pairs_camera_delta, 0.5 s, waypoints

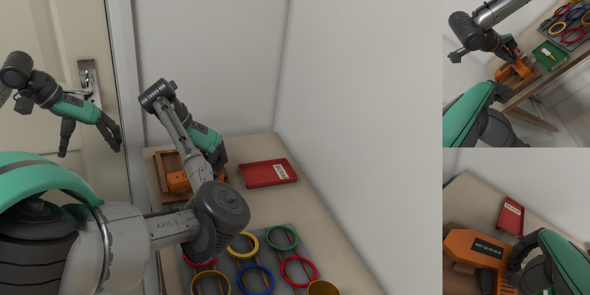R -38 45 965, -3 82 57, 100 2 3, 19, tips 15 30 124, 24 64 125, 6 64 125, -10 42 56, -22 42 51. L -294 4 888, -3 81 58, -97 12 -22, 96, tips 15 12 123, 21 -106 124, 4 -106 125, -13 -107 122, -28 -104 102. Base. Camera 659, 3 -81 -58

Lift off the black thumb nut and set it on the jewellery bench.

R: position x=+0 y=+0 z=+0 rotation rx=+0.3 ry=-8.6 rz=-6.2 grip=-16 thumb thumb_x=+2 thumb_y=+15 thumb_z=-4 index index_x=-1 index_y=-7 index_z=-2 middle middle_x=-1 middle_y=-8 middle_z=-3 ring ring_x=-1 ring_y=+1 ring_z=-1 little little_x=+1 little_y=-1 little_z=+1 | L: position x=+0 y=+0 z=+0 | base forward=+0 left=+0 turn_left=+0.0
